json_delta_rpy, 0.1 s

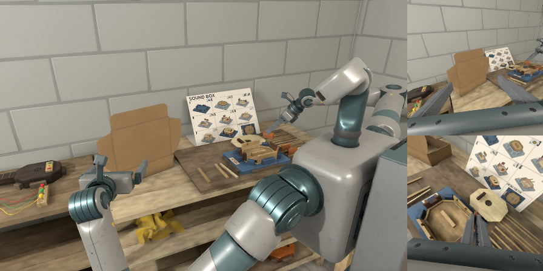R 613 -382 141, 59 26 -77, 41 -91 0, 7. L 511 434 289, 77 -61 -17, -62 -79 3, 128. Base. Camera -262 704 737, 72 -55 -41, -61 -79 -2

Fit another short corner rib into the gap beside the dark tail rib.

{"right": {"position": {"x": 2.7, "y": 2.3, "z": -1.1}, "rotation": {"roll": 0.0, "pitch": 0.0, "yaw": 1.4}, "grip": 0.00}}
